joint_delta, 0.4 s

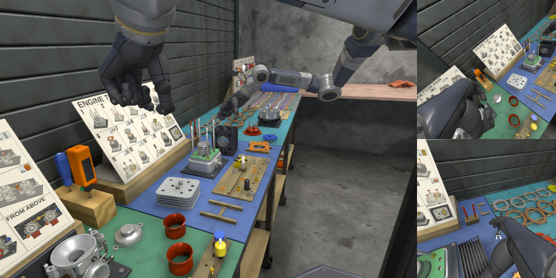R joints 56 44 -75 89 31 -64 77, 583 -221 148, 20 52 -83, 76 -62 -21, 96, tips 15 -24 117, 21 117 118, 4 118 118, -12 118 114, -28 115 94. L joints 86 86 -70 80 106 -79 -22, 460 438 356, -6 -17 -98, -94 34 0, 8, tips 17 -31 106, 18 -63 107, 7 -44 74, -10 -40 66, -22 -39 59. Torso joints 674. Base. Camera 231 735 457, 39 -84 -37, -91 -41 -4

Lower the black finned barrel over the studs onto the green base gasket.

R581483494427744650201500t500500500m500500500r500500500l500500500 L500500500500500500500499t500500500i500501500m500500499r500500500l500500499 B500500500
